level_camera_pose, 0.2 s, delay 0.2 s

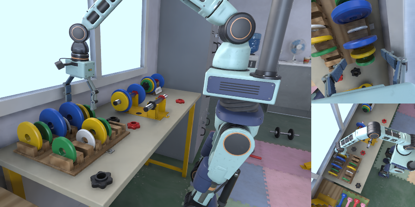R -298 270 767, -8 100 4, -91 -9 40, 121. Base. Camera 377, 2 31 95, 100 -5 0
R425568442492600504409491540121 B500500500

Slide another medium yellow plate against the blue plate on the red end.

R424579442492600503409491540121
